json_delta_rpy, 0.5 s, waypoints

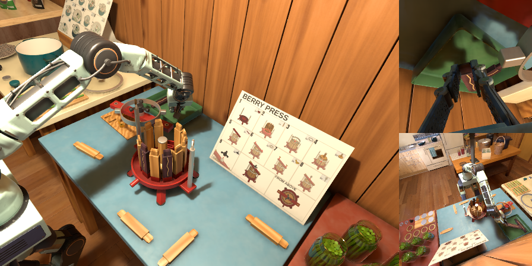R 749 129 75, 33 48 -81, -82 58 1, 22. Base. Camera 79 -570 787, 58 48 -66, 68 -73 7

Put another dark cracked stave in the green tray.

{"arm": {"position": {"x": -3.7, "y": -1.9, "z": -41.9}, "rotation": {"roll": -0.2, "pitch": -0.6, "yaw": 0.6}, "grip": 0.07}, "base": {"forward": -0.2, "left": -0.3, "turn_left": 0.0}}
